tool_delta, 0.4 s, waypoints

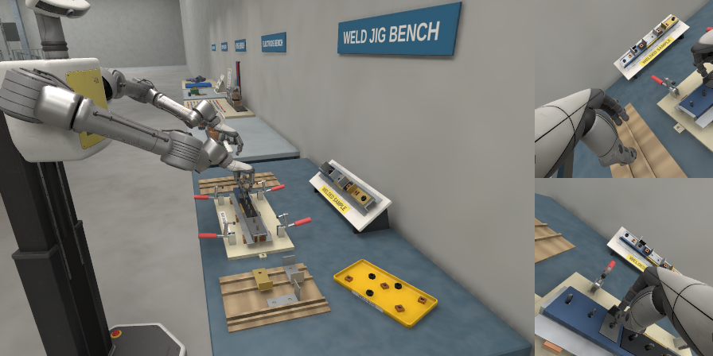R -101 555 1319, 12 99 2, 97 -12 21, 0, tips 17 41 133, 18 59 135, 7 49 67, -11 47 60. L -190 463 1561, 0 100 0, -99 0 -12, 50, tips 13 -18 134, 26 -83 136, 7 -84 136, -11 -44 71. Base. Camera 649, -1 36 93, 100 3 0

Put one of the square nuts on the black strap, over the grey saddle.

R499504465500500500505t499494500i499506501m500497508r500498509 L500500500500500500499t500500500m500499500r500500499 B500500500
